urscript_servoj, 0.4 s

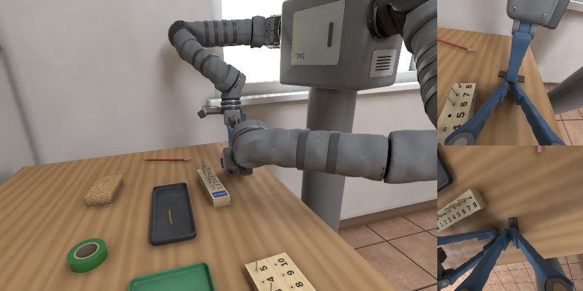R joints 94 29 -123 128 -135 64 -62, 364 -54 820, 10 19 -98, -46 -87 -21, 0. L joints 40 37 -65 102 -99 73 -89, 380 -13 820, -30 -76 -57, -93 37 0, 10. Camera 729 560 1128, -43 -84 -33, -88 47 -5
servoj([1.6330, 0.5002, -2.1471, 2.2319, -2.3536, 1.1206, -1.0867]) # right
rq_move(255) # right
servoj([0.6997, 0.6456, -1.1313, 1.7746, -1.7276, 1.2683, -1.5580]) # left
rq_move(234) # left

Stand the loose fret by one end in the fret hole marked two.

servoj([1.6309, 0.5002, -2.1485, 2.2301, -2.3551, 1.1194, -1.0868]) # right
servoj([0.6949, 0.6368, -1.1361, 1.7708, -1.7334, 1.2594, -1.5539]) # left
